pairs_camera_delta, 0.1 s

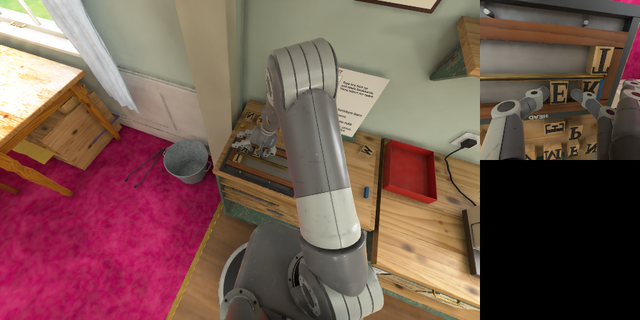R 85 -43 980, -15 44 89, -91 -41 4, 40, tips 0 -32 176, 30 116 164, 0 31 178, -30 115 164. Base. Camera 877, 0 -50 -87

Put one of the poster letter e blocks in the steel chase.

position x=+3 y=-3 z=-6 rotation rx=+3.0 ry=-6.9 rz=+4.0 grip=+2 thumb thumb_x=+0 thumb_y=+0 thumb_z=+0 index index_x=+0 index_y=+2 index_z=-2 middle middle_x=+0 middle_y=+1 middle_z=+0 ring ring_x=+0 ring_y=+2 ring_z=-2 | base forward=+0 left=+0 turn_left=+0.0
